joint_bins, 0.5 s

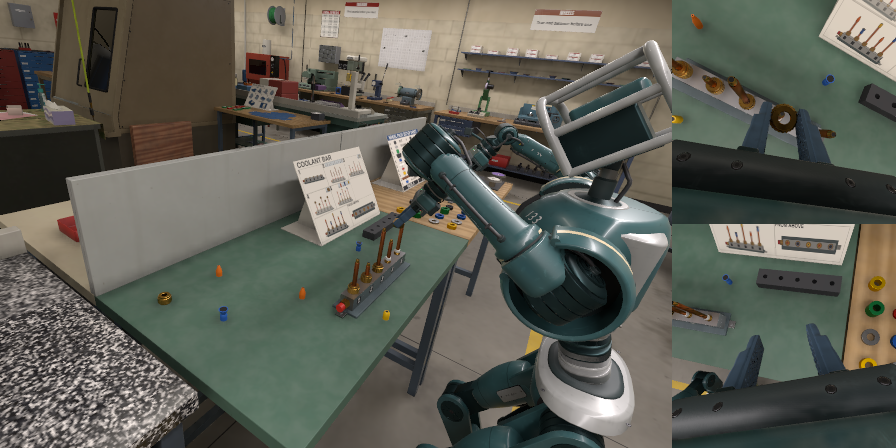R joints 83 99 -57 119 -78 74 2, 400 -405 265, 58 21 -79, 35 -94 1, 50. L joints 121 -5 -106 97 -94 83 115, 441 -72 189, 57 14 -81, 25 -97 0, 28. Torso joints 372. Base. Camera 120 833 586, 46 -78 -42, -83 -54 10

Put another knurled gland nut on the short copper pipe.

128 128 128 128 128 128 128 116 119 117 120 132 120 124 146 0 128 128 128 128
